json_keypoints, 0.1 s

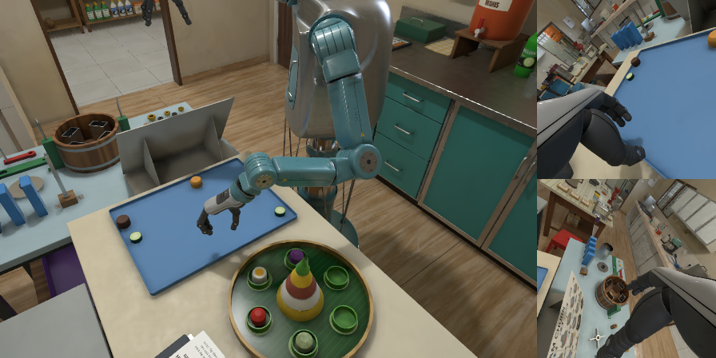R 504 35 479, 0 0 -100, 100 0 0, 96, tips 15 -12 123, 21 106 124, 4 106 125. L 350 493 87, 1 1 -100, -100 -9 -1, 47, tips 15 -16 124, 21 -78 125, 4 -78 125. Base. Camera 240 1146 813, -2 -76 -65, -100 3 0
{"right": {"points": [504.0, 35.1, 598.7, 445.8, 35.0, 478.8, 561.8, 35.1, 478.6], "thumb": [15.0, -12.0, 123.1], "index": [21.2, 105.6, 124.3], "middle": [4.0, 106.3, 125.3]}, "left": {"points": [348.5, 491.8, 206.8, 316.5, 490.0, 86.4, 383.3, 496.3, 87.2], "thumb": [14.6, -15.7, 124.2], "index": [21.4, -77.8, 125.2], "middle": [4.0, -78.0, 125.0]}, "base": [0.0, 0.0, 0.000]}

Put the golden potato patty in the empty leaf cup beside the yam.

{"right": {"points": [503.9, 35.0, 598.6, 445.8, 35.0, 478.7, 561.8, 35.1, 478.5]}, "left": {"points": [370.9, 439.2, 206.8, 338.8, 438.8, 86.4, 405.9, 439.8, 87.2], "thumb": [14.8, -15.4, 124.2], "index": [21.3, -78.0, 125.2]}}
